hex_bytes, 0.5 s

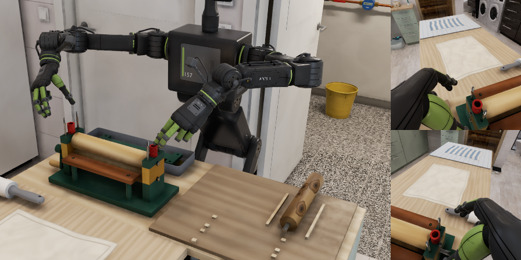R -402 558 1333, 44 87 -23, -48 1 -88, 96, tips 15 -8 124, 24 103 125, 7 103 125, -10 41 65, -21 40 59. L -56 559 1152, -46 85 25, 47 0 88, 90, tips 15 9 124, 22 -98 126, 6 -93 125, -10 -40 66, -22 -40 59. Base. Camera 1648, 1 42 91, 100 -3 0

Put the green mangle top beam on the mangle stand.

8008008008008008000008008008008008008008008008008008008008047F381380080080080080080046C8008197F37C77E87F08119905F380080080080A80D815800800800
